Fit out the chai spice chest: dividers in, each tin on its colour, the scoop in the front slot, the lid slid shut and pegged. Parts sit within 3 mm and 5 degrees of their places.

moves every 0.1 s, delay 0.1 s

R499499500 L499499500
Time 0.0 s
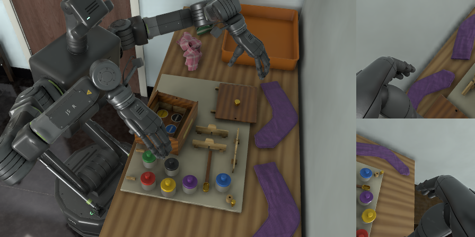C548 R484686399500600500584500446096t515488623i521606624m504606625r487607622l472604602e402670373 L561695481500600500416500554096t515512623i521394624m504394625r487393622l472396602e529689559

hold
Ri501500500r500489501l500498501
R499499501i502500500m501500500r500458494l502476507
Rm502500500r502436467l506446496
Rm502500500r503448447l507438468
Ri501500500r502476454l504461454
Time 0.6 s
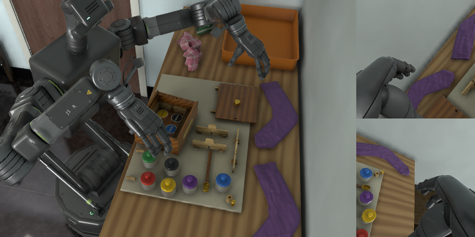C548 R484686399500600500584500446096t515488623i523605624m505606625r488565615l474579609e402670373 L561695481500600500416500554096t515512623i521394624m504394625r487393622l472396602e529689559

Rr501496475l502487462
Rr500500493l500501483
Ri500498501r500500496l501500495
R503502503t500506501i500491501m500494500l501500498 L506501501
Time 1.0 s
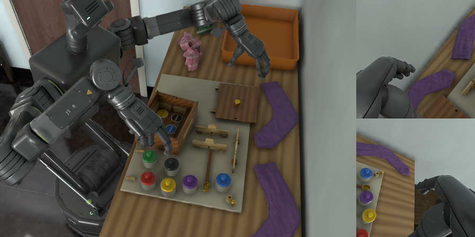C548 R484686399500600500584500446096t515488623i524605624m506606625r490540568l478539562e402670373 L561695481500600500416500554096t515512623i521394624m504394625r487393622l472396602e529689559

R510507507500498500500t500511501i500486501m500488500r500500499 L517506502
R517513512500497500500t500512501i500488500m500488500l500500499 L531511503
R523516515500497500500t500513500i500490499m500488500 L542515503
R526519518500496500500t500513500i500489500m500488500 L545518503
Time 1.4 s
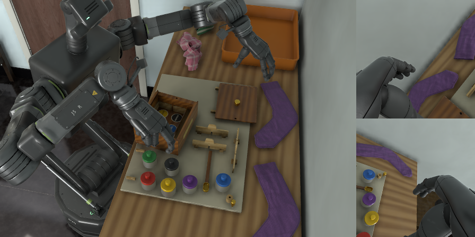C548 R487689402500600500585500448082t515498624i524592626m506596625r490540566l479539560e406671374 L568698481499600500416500554096t515512623i521394624m504394625r487393622l472396602e529691559

R528520519500496499500t500513500i500488500m500488500 L544521503
R528521519500496499500t500513500i500487500m500488500 L535521502
R528521519500496500500t500511500i500488500m500488500e525504508 L523521501
R528521520500496500500t500510500i500488500m500488500 L511515501
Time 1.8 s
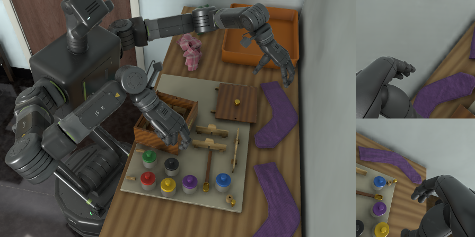C548 R499697409500600500588500452053t515513624i523578625m506582625r490540566l479539560e416673376 L586706482499600500416499554096t515512623i521394624m504394625r487393622l472396602e530694555

R528521520500496499500t500509500i500495500m500488500
R529522520500495499500t500509500i500495500m500495500
R529522519500495499500t500503500i500497500m500495500
R529522519500496499500t500503500
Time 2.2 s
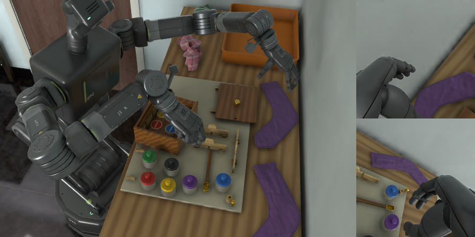C548 R512706417500600500591500458029t515524624i524568625m506568625r490540566l479539560e427675380 L589711482500600500416500554096t515512623i521394624m504394625r487393622l472396602e531696555

R528521519500496499500t500502499m500497499
R528521519500496500500t501510498i500496499m500495498r500501498l500500498e525508516
R529521519500496500500t500502500i500499500m500499500r500501500l501500500
R529521519500496499500t500505499i500497499m500497499r500500499l501500499
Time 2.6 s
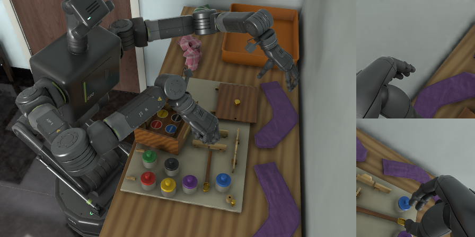C548 R526717426499600500593501464018t516531623i524564625m506564624r490540565l478539559e441680388 L589711482500600500416500554096t515512623i521394624m504394625r487393622l472396602e531697555

R529522519500496499500t499496501i500502500m500502501r500500501l500500501
R528521519500496499500
R528521519500496499500i500502501
R528522519500497499500
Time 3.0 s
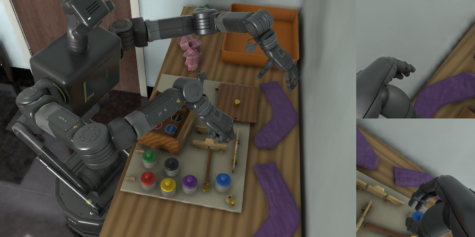C548 R537725433499600500595500469020t515530624i524565625m506564625r490540566l478539559e449684394 L589711482500600500416500554096t515512623i521394624m504394625r487393622l472396602e531696555

R528523518500497499500e522513526
R526523517500497499500e519513525
R523523515500496499500e518515524
R518523512500496500500e514516520
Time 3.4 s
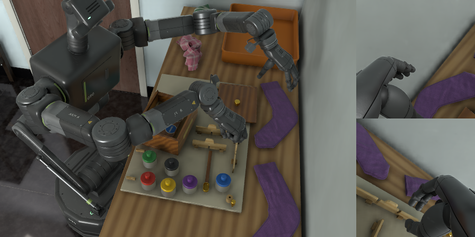C548 R550736441500600500597500474022t515528624i524565626m506565625r490541566l478539560e459691406 L589710482500600500416500554096t515512623i521394624m504394625r487393622l472396602e531696555

R512520508500496499500e510514514
R506513505
R501506502
hold
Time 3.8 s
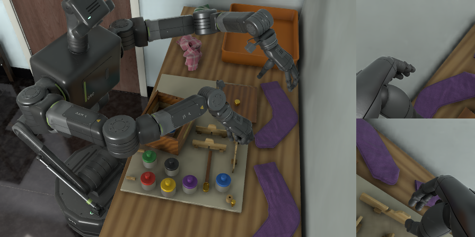C548 R555743444500600500598500478022t515528624i524565626m506565625r490541566l478539560e462695410 L589710482500600500416500554096t515512623i521394624m504394625r487393622l472396602e530696555

R499499499500500500500
hold
hold
R498498500
